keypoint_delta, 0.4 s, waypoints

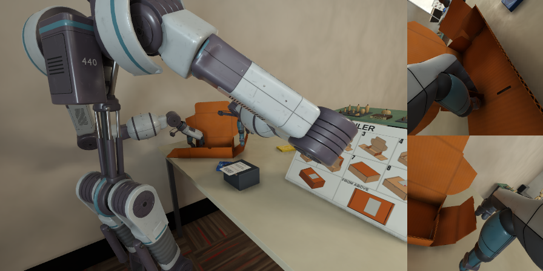R 198 349 1058, 8 98 19, 46 -21 86, 109, tips 22 -6 153, 30 123 155, 6 123 155. L -81 458 1235, 2 93 37, -100 0 4, 0, tips 20 -46 152, 26 -63 152, 6 -63 154. Base. Camera 481, -3 29 96, 100 9 0

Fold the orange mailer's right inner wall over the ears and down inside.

R483531517473501519568500446t500500500i500499500m500500500 L499518502492500499501501499t505472489i503515493m501510495 B500500500
